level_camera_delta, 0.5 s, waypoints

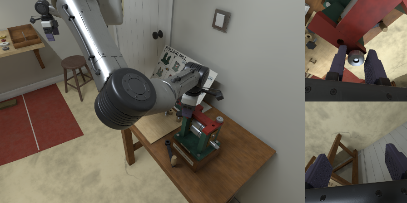R -644 478 1161, 0 100 0, -11 0 99, 94. L 145 518 516, -1 100 0, -36 0 -93, 34. Base. Camera 767, 0 67 74, 100 0 0

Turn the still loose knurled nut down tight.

R500500500 L500500500500378500500 B500500500
